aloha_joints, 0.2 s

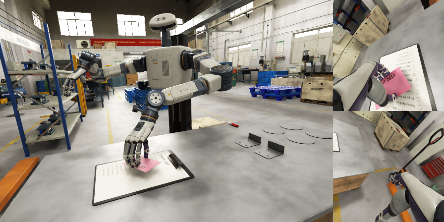R joints 61 64 -48 117 -121 84 -135, 540 -298 257, 0 0 -100, 100 0 0, 96, tips 15 -12 123, 21 106 124, 4 106 125, -13 107 122, -28 104 102. L joints 67 41 -84 81 46 -51 42, 673 236 45, 1 9 -100, -99 15 0, 57, tips 15 -13 124, 21 -83 125, 4 -86 125, -12 -80 122, -28 -82 109. Torso joints 513. Base. Camera 1093 630 349, -82 -52 -22, -52 85 -5
[1.170, 0.723, -1.461, 1.407, 0.805, -0.892, 0.736, 0.59, 0.015, -0.013, 0.124, 0.021, -0.083, 0.125, 0.004, -0.086, 0.125, -0.012, -0.080, 0.122, -0.028, -0.082, 0.109, 1.068, 1.120, -0.835, 2.048, -2.106, 1.458, -2.359, 1.00, 0.015, -0.012, 0.123, 0.021, 0.106, 0.124, 0.004, 0.106, 0.125, -0.013, 0.107, 0.122, -0.028, 0.104, 0.102, 0.513, 0.000, 0.000, 0.000]

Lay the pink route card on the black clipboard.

[1.142, 0.704, -1.468, 1.374, 0.782, -0.857, 0.740, 0.43, 0.016, -0.026, 0.123, 0.021, -0.076, 0.125, 0.004, -0.080, 0.124, -0.012, -0.080, 0.122, -0.028, -0.082, 0.109, 1.067, 1.120, -0.835, 2.049, -2.106, 1.456, -2.359, 1.00, 0.015, -0.012, 0.123, 0.021, 0.106, 0.124, 0.004, 0.106, 0.125, -0.013, 0.107, 0.122, -0.028, 0.104, 0.102, 0.513, 0.000, 0.000, 0.000]
